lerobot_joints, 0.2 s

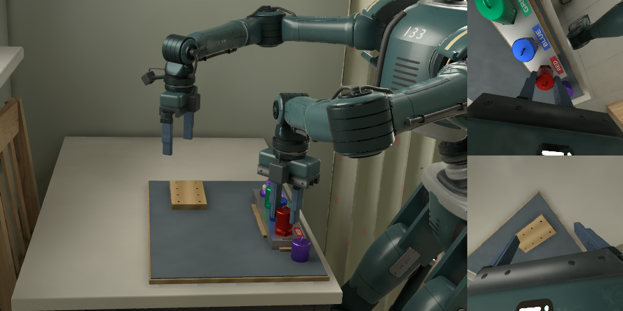R joints 85 36 -90 81 -93 86 -110, 538 -196 118, 0 0 -100, -43 -90 0, 110. L joints 85 34 -103 120 -102 78 134, 346 93 71, 0 -1 -100, -72 70 0, 33. Torso joints 356. Base. Camera 625 1305 622, -13 -93 -33, -99 12 5
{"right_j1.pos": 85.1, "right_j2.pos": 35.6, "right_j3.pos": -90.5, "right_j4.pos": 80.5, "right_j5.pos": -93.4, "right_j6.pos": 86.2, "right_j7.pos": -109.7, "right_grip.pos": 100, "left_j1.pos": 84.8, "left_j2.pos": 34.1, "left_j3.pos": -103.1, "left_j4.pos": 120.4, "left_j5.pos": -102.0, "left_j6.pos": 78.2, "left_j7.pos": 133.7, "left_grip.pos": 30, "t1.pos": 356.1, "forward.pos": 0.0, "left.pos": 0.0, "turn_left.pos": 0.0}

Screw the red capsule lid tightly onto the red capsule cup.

{"right_j1.pos": 85.2, "right_j2.pos": 35.6, "right_j3.pos": -90.4, "right_j4.pos": 80.5, "right_j5.pos": -93.3, "right_j6.pos": 86.4, "right_j7.pos": -109.7, "right_grip.pos": 100, "left_j1.pos": 87.7, "left_j2.pos": 33.5, "left_j3.pos": -106.0, "left_j4.pos": 120.3, "left_j5.pos": -100.4, "left_j6.pos": 75.9, "left_j7.pos": 105.0, "left_grip.pos": 14, "t1.pos": 354.2, "forward.pos": 0.0, "left.pos": 0.0, "turn_left.pos": 0.0}
